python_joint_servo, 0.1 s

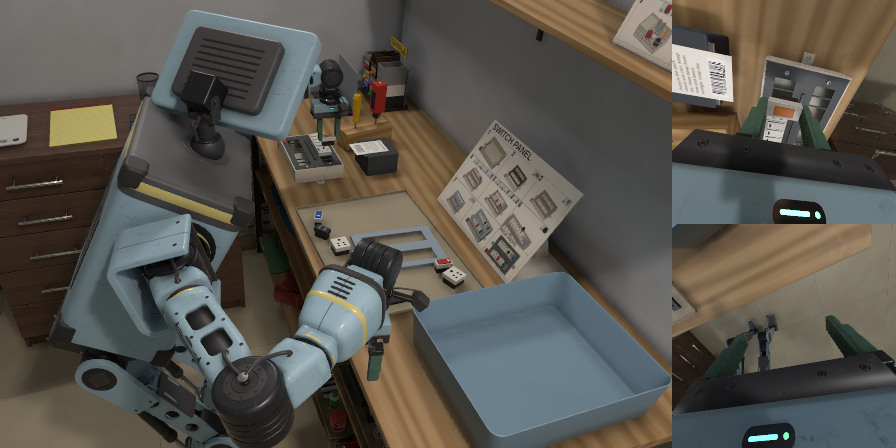R joints 132 72 -92 124 -80 97 -127, 401 -334 193, 0 0 -100, 0 -100 0, 110. L joints 104 81 -71 78 87 -96 -84, 449 623 137, 0 0 -100, -99 -16 0, 44. Torso joints 396. Base. Camera 210 -1068 1027, 13 80 -59, 99 -13 4
right.servo_j([2.301, 1.257, -1.605, 2.166, -1.389, 1.693, -2.221])
right.gripper.move(0.110)
left.servo_j([1.819, 1.413, -1.235, 1.368, 1.515, -1.669, -1.467])
left.gripper.move(0.044)
torso.move(0.396)
base.move(0.000, 0.000, 0.000)

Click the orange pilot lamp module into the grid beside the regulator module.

left.servo_j([1.771, 1.416, -1.250, 1.338, 1.509, -1.605, -1.496])
left.gripper.move(0.034)
